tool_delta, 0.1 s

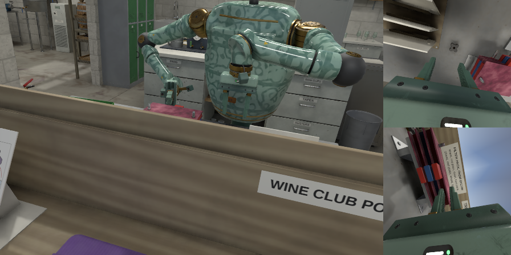R -67 406 1118, -4 -1 -100, -1 -100 1, 14. L 162 335 859, 1 100 0, -96 1 28, 55. Base. Camera 527, 3 42 91, 100 -7 0

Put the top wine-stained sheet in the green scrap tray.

R499499511500501500500 L500500500
